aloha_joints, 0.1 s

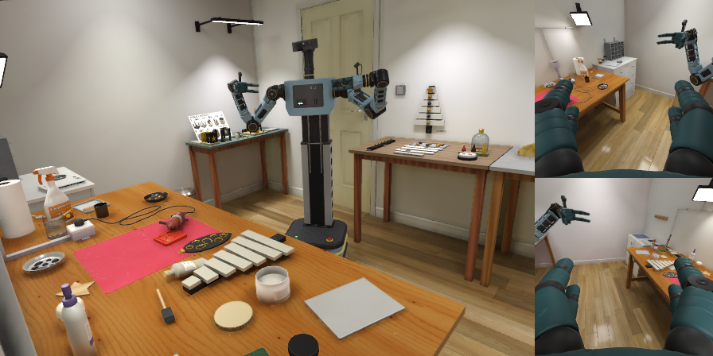R joints -5 36 64 135 -64 82 -115, 346 -318 520, 70 71 -8, 71 -70 8, 112, tips 19 -66 131, 19 66 131, -19 66 131, -19 -66 131. L joints 49 41 -5 79 -57 90 -143, 528 227 512, 13 -99 -7, -99 -12 -3, 112, tips 19 66 131, 19 -66 131, -19 -66 131, -19 66 131. Torso joints 785. Base. Camera 2216 466 568, -90 -33 -29, -33 94 -7
[0.864, 0.708, -0.095, 1.386, -0.992, 1.563, -2.504, 1.00, 0.019, 0.066, 0.131, 0.019, -0.066, 0.131, -0.019, -0.066, 0.131, -0.019, 0.066, 0.131, -0.093, 0.626, 1.124, 2.363, -1.114, 1.439, -2.010, 1.00, 0.019, -0.066, 0.131, 0.019, 0.066, 0.131, -0.019, 0.066, 0.131, -0.019, -0.066, 0.131, 0.785, 0.000, 0.000, 0.000]

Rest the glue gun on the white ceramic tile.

[0.865, 0.707, -0.096, 1.386, -0.993, 1.562, -2.503, 1.00, 0.019, 0.066, 0.131, 0.019, -0.066, 0.131, -0.019, -0.066, 0.131, -0.019, 0.066, 0.131, -0.093, 0.627, 1.124, 2.361, -1.114, 1.439, -2.011, 1.00, 0.019, -0.066, 0.131, 0.019, 0.066, 0.131, -0.019, 0.066, 0.131, -0.019, -0.066, 0.131, 0.785, 0.036, 0.000, -0.013]
